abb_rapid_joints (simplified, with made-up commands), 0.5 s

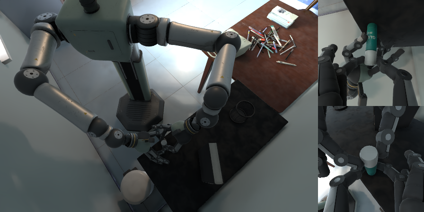R joints 102 -11 -121 67 -5 25 -169, 541 338 43, -6 79 -61, 100 8 0, 18, tips 0 -19 144, 23 77 145, 0 17 146, -23 77 145. L joints 96 82 -87 103 -61 31 -31, 541 345 93, 31 -63 -71, 90 45 0, 19, tips 0 18 144, 23 -77 145, 0 -19 146, -23 -82 144. Torso joints 809. Camera 667 372 793, -39 -9 -92, -10 99 -6
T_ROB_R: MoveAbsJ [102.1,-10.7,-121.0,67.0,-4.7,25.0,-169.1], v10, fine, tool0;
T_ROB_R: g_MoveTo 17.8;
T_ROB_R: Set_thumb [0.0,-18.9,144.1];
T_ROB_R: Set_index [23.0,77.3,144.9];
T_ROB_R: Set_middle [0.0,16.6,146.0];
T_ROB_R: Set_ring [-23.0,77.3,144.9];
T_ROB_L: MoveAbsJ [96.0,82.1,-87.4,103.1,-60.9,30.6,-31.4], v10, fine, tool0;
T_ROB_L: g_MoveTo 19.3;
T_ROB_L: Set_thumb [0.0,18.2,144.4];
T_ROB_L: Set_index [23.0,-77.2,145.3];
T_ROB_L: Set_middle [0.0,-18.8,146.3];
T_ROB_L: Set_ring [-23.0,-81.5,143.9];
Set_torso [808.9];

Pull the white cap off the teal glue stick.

T_ROB_R: MoveAbsJ [102.0,-10.9,-121.0,66.4,-4.8,25.4,-169.0], v10, fine, tool0;
T_ROB_R: g_MoveTo 3.3;
T_ROB_R: Set_thumb [0.0,5.7,132.4];
T_ROB_R: Set_index [23.0,77.4,144.8];
T_ROB_R: Set_middle [0.0,-20.0,124.9];
T_ROB_R: Set_ring [-23.0,77.4,144.8];
T_ROB_L: MoveAbsJ [94.6,82.1,-88.0,102.9,-59.5,30.2,-31.9], v20, fine, tool0;
T_ROB_L: g_MoveTo 2.8;
T_ROB_L: Set_thumb [0.0,-2.3,135.1];
T_ROB_L: Set_index [23.0,-76.9,145.5];
T_ROB_L: Set_middle [0.0,13.5,129.9];
T_ROB_L: Set_ring [-23.0,-81.2,144.1];
